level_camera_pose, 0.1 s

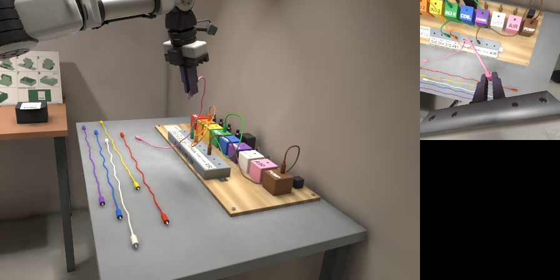R -39 161 858, 18 96 20, 75 0 -67, 11. Base. Camera 443, 2 33 94, 100 -6 0
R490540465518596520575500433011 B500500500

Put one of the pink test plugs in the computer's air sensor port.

R495542469529592527567501426000
